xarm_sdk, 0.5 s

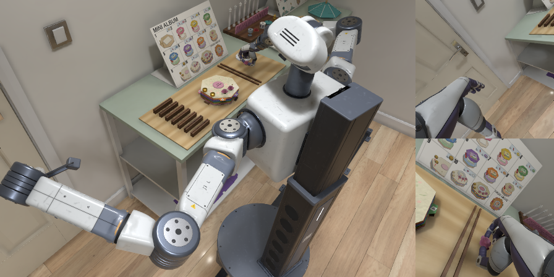R 603 -330 58, 0 0 -100, 99 15 0, 11, tips 18 28 107, 18 64 108, 7 45 63, -10 42 56, -22 41 51. L 229 703 223, 0 0 -100, -100 0 0, 96, tips 15 12 123, 21 -106 124, 4 -106 125, -13 -107 122, -28 -104 102. Base. Camera -375 632 925, 56 -41 -72, -58 -81 1
right.set_servo_cartesian([603.4, -330.0, 57.8, 179.9, 0.2, 98.4])
right.set_gripper_position(98)
right.move_thumb(17.9, 28.3, 106.5)
right.move_index(17.8, 64.0, 108.0)
right.move_middle(6.6, 44.8, 62.8)
right.move_ring(-9.9, 42.5, 55.8)
right.move_little(-21.7, 41.4, 51.0)
left.set_servo_cartesian([228.5, 702.8, 223.3, -180.0, 0.0, -90.0])
left.set_gripper_position(850)
left.move_thumb(15.0, 12.0, 123.1)
left.move_index(21.1, -105.7, 124.2)
left.move_middle(4.0, -106.2, 125.3)
left.move_ring(-12.6, -106.9, 121.5)
left.move_little(-28.2, -104.4, 102.2)
base.move(0.0, 0.0, 0.0)

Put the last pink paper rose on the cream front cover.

right.set_servo_cartesian([541.5, -211.8, 68.7, 179.8, 0.1, 133.6])
right.set_gripper_position(0)
right.move_thumb(17.4, 30.6, 104.5)
right.move_index(18.9, 57.3, 105.3)
right.move_middle(6.6, 44.8, 62.7)
right.move_ring(-10.0, 42.5, 55.8)
right.move_little(-21.0, 40.6, 51.6)
left.set_servo_cartesian([228.7, 702.9, 223.1, -180.0, 0.0, -90.0])
base.move(0.0, -0.1, 0.0)
